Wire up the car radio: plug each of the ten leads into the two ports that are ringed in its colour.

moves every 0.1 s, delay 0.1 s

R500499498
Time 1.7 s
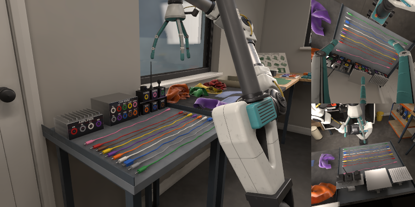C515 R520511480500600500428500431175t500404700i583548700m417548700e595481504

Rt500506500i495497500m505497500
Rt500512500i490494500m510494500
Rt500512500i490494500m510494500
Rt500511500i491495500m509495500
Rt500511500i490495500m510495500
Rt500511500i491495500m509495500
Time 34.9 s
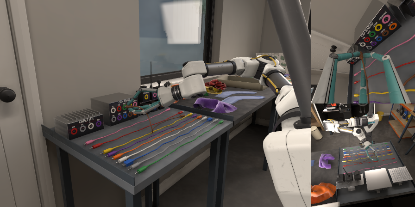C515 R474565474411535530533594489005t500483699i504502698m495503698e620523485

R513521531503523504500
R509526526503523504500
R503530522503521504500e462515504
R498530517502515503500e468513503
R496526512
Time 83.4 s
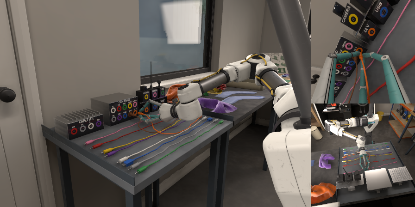C515 R482583502426528561522596482005t500481698i503500699m495502699e612522484

R494498504
R495499502
R496499502
R497498502
R497498502t500515495i478489489m522488489
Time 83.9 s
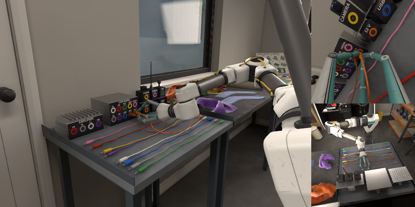C515 R480584504426528561522596482005t500481698i503500699m495502699e612525485

R496499502t500517494i476487487m525486487
R497499502t500518494i473486486m527485486
R497499502
hold
hold
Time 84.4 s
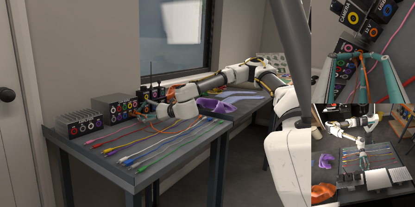C515 R479584505426528561522596483003t500483697i503501699m496503699e611525485

hold
R496499501t500526490i463480477m537478477
R494499502t500529488i460478474m541476474
R492499503t500529488i459478473m541476473
R492499504i459477473
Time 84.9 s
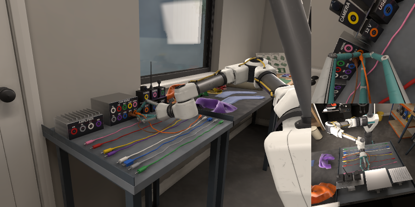C515 R479584505426528561522596483002t500485696i503501698m496503699e611525485

R492499505
R493499502t500520493i466486480m527477480
R492499502501499500500t500491505i502507503m494496503
R492498502t500494505m496494503
Rt500497504
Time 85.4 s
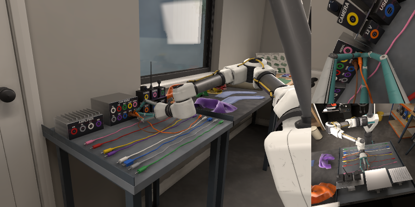C515 R477584508426527561521596483004t500486697i502495698m503506698e610526486

Rt500504500i486497495m510487494
Rt500517493i469486484m529477481
Rt500529486i456478471m543470468
Rt500528487m540471470
Ri458481473
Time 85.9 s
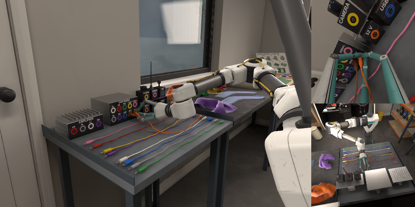C515 R477583508426527562521596483005t500490696i500496697m510507697e609526486

Ri464481476m525470477
Rt500481511i533521525m471509517
Rt500483511i538524529
Rt500487509m471509516
Rt500496504
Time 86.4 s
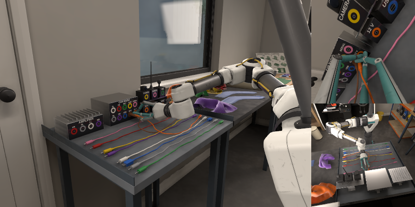C515 R476584507425528561522596483009t500498697i482491692m511502697e609526486

R499497502t500499503
R502497502t500500502e502500500
R504498502t500501501e504499500
R503498502i513505506m495493501
Rt500514494i497496497m511484491
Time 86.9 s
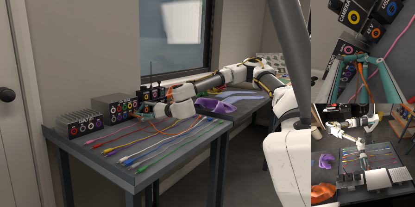C515 R477584508425527561522596483006t500499699i484493693m509504698e609525485

Rt500526487i483488487m526475480
Rt500532482i476484481m532472473
Ri483489486m525476478
Rt500520488i496496497m513482486
Rt500516491i504501504m505487494
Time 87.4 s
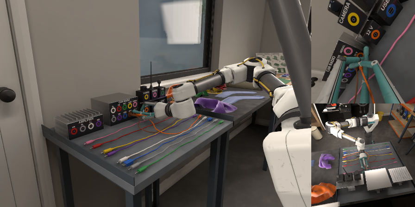C515 R477583508426527561522596483052t500515690i459478673m534491681e610525485

Ri507502507
Ri506502506
Rm504487494
hold
hold
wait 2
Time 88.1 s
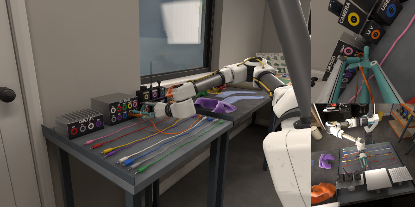C515 R477583508426527561522596483051t500515691i459479675m533492682e610525485

hold
hold
hold
hold
hold
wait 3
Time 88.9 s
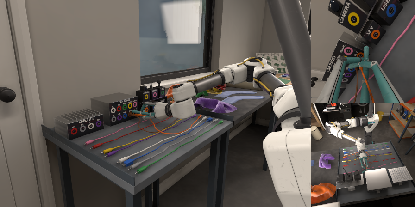C515 R477583508426527561522596483051t500515691i459479675m533492682e610525485

hold
hold
hold
hold
hold
hold
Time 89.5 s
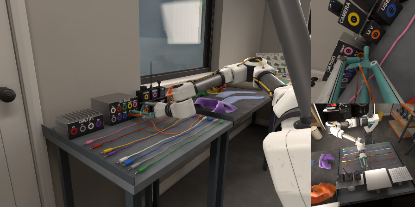C515 R477583508426527561522596483051t500515691i459479675m533492682e610525485

hold
hold
hold
R511497497t500511494i508503507m501488497
R520495496500502500500t500506498i514506511m495492502
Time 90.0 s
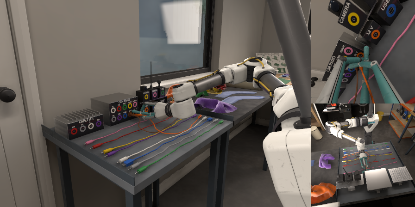C515 R477583508426527561522596483051t500515691i459479675m533492682e610525485

R526494495499508499500t500502499i517508513m492494504
R524493495497515499500t500501500i520509514m489495505e494492498
R522493496497520499500t500500501i521510514m488496505
R523492498496522499500t500499501i522511515m488496505
R525493500496522498500m489496505
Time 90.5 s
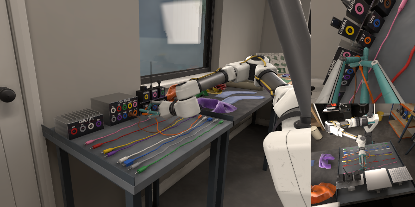C515 R489581508440530574518595476038t500511695i466482681m527495688e609522484

R525494502496522499500t500500499i519509512m490496504e480492497
R524494504496522499500t500501500i518509512m490496504e479492495
R523495506496523499500t500501499i518509511
R523494507496523500500
R523495508496523500500t500501499m491495502
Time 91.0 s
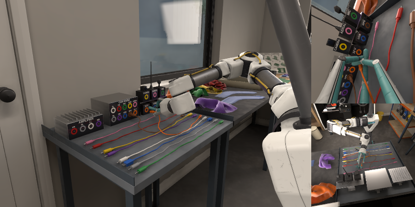C515 R501580511467536587509593465032t500508695i469483683m523496691e601519482

R523497510496522500500i517509510
R522497511496522500500m492495502
R522497512496522501500
R521497513496522502500e487502498
R521498514496522502500i516508510e488501498
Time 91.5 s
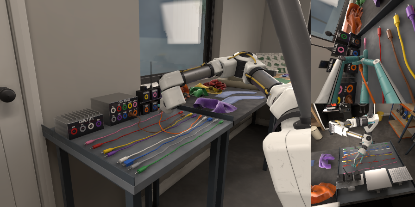C515 R513579517496542591495590458029t500507696i470484684m522497691e595519482

R521498515497522502500m493495502e486499496
R520499516497522502500e487497496
R519500517497522502500e486499496
R517499517497522502500e485497495
R516500517497522503500e485497495
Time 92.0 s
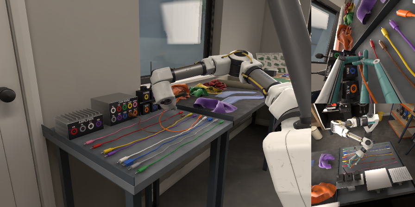C515 R524580524525547585478588458029t500507696i471484684m522497691e589518480

R513500516497522503500e483502496
R511501514497522503500e484507498
R510500513498520503500e484510499
R508500511499516503500e484508498
R505500508499510502500e489504498
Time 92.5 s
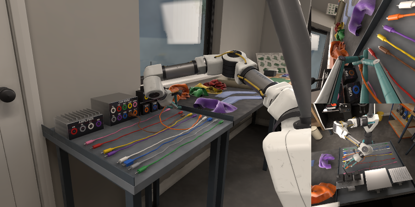C515 R530581529545552573463585463028t500507696i471484684m522497691e584518478

hold
hold
hold
hold
hold
hold
